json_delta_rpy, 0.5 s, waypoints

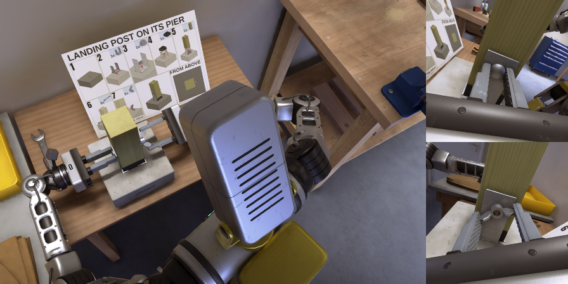R 427 -35 914, 24 97 -1, 84 -21 50, 48. L 455 78 914, -25 -97 -2, -96 24 17, 21. Base. Camera -3 219 1914, 26 -35 -90, -69 -72 7

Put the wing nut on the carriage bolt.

{"right": {"position": {"x": -0.4, "y": -2.7, "z": -0.1}, "rotation": {"roll": 4.8, "pitch": 17.4, "yaw": 0.2}, "grip": 0.35}, "left": {"position": {"x": -0.8, "y": -2.1, "z": 0.0}, "grip": 0.33}}
